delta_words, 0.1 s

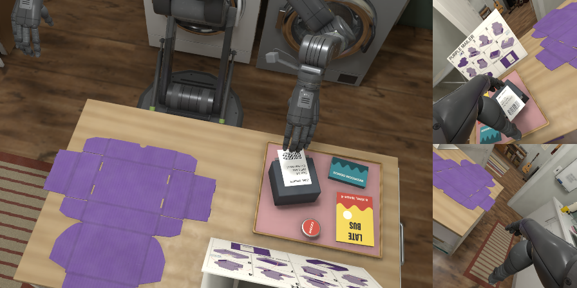R -448 959 863, 0 100 0, -18 0 -98, 96, tips 15 -12 123, 21 106 124, 4 106 125, -13 107 122, -28 104 102. L 245 983 594, 0 100 0, 18 0 98, 96, tips 15 12 123, 21 -106 124, 4 -106 125, -13 -107 122, -28 -104 102. Base. Camera 1988, 4 87 48, 100 -5 0

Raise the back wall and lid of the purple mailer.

R left 1 L left 1 tipaway 0 B513450498
